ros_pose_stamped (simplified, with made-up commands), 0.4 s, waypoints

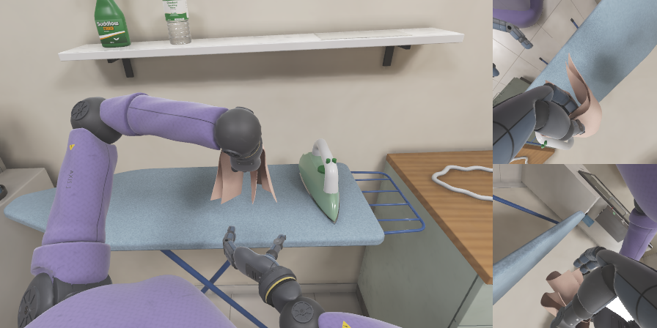R 440 177 988, 81 58 0, -58 81 0, 83, tips 17 -11 104, 26 92 106, 7 92 106. L 525 293 1132, 77 64 -5, 5 3 100, 0, tips 16 -32 107, 26 -47 108, 7 -48 108. Camera 143 -130 1420, 58 63 -51, 72 -70 -5
right_pose: {position: {x: 0.4401, y: 0.1773, z: 0.9883}, orientation: {x: -0.216, y: 0.672, z: 0.215, w: 0.675}}
right_gripper: {position: 0.0826}
right_thumb: {thumb_x: 0.0167, thumb_y: -0.0111, thumb_z: 0.1041}
right_index: {index_x: 0.0263, index_y: 0.0923, index_z: 0.1061}
right_middle: {middle_x: 0.0072, middle_y: 0.0923, middle_z: 0.1061}
left_pose: {position: {x: 0.5247, y: 0.2932, z: 1.1315}, orientation: {x: 0.309, y: 0.657, z: 0.624, w: 0.289}}
left_gripper: {position: 0.0000}
left_thumb: {thumb_x: 0.0164, thumb_y: -0.0319, thumb_z: 0.1065}
left_index: {index_x: 0.0263, index_y: -0.0475, index_z: 0.1081}
left_middle: {middle_x: 0.0072, middle_y: -0.0475, middle_z: 0.1082}

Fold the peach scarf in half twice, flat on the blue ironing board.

right_pose: {position: {x: 0.4399, y: 0.1773, z: 0.9886}, orientation: {x: -0.218, y: 0.672, z: 0.215, w: 0.674}}
right_thumb: {thumb_x: 0.0167, thumb_y: -0.0112, thumb_z: 0.1041}
right_index: {index_x: 0.0263, index_y: 0.0927, index_z: 0.1061}
right_middle: {middle_x: 0.0072, middle_y: 0.0924, middle_z: 0.1061}
left_pose: {position: {x: 0.5247, y: 0.2927, z: 1.1319}, orientation: {x: 0.309, y: 0.657, z: 0.624, w: 0.289}}
left_thumb: {thumb_x: 0.0219, thumb_y: -0.0706, thumb_z: 0.0842}
left_index: {index_x: 0.0263, index_y: -0.0200, index_z: 0.0896}
left_middle: {middle_x: 0.0072, middle_y: -0.0300, middle_z: 0.0986}
